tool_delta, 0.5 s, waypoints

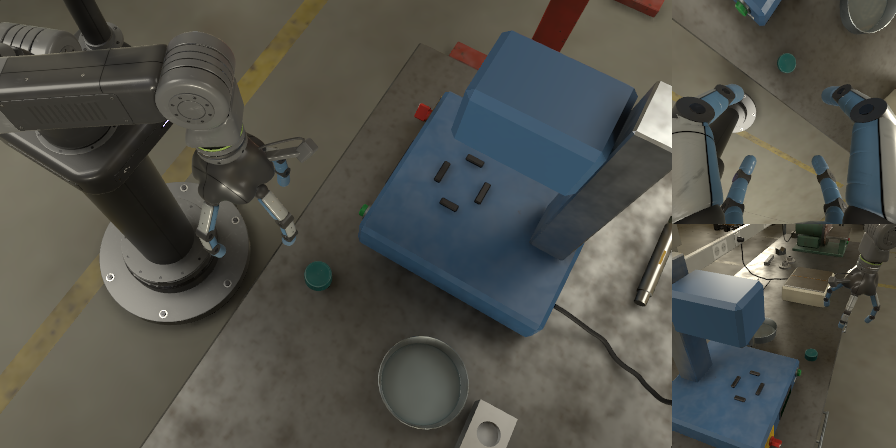R -113 733 307, 10 98 -16, -60 -7 -80, 119, tips 0 -69 147, 66 0 147, 0 66 147, -66 0 147. Camera 945, 1 93 37, 100 -1 0

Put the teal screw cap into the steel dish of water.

R515489538494524463480t500509500i490500500m500490500r510500500
